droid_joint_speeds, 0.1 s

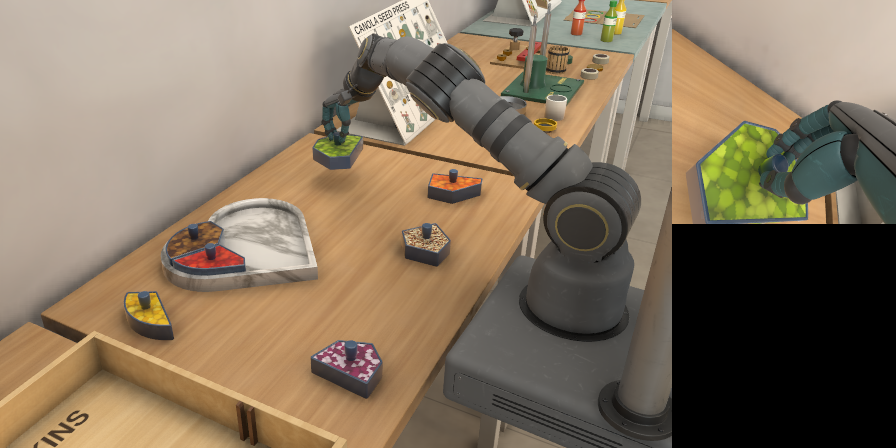R joints 0 57 -52 65 68 46 -44, 618 -259 911, 0 0 -100, 96 -29 0, 11, tips 13 27 104, 20 51 105, 6 51 104. Torso joints 501. Base. Camera -75 826 1467, 47 -72 -51, -85 -53 -2

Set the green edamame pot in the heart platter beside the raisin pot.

[-0.13, -0.17, 0.34, 0.03, -0.01, 0.17, -0.66, 1.00, 0.000, 0.000, 0.000, 0.000, 0.000, 0.000, 0.000, 0.000, 0.000, 0.000, 0.000, 0.000, 0.00]
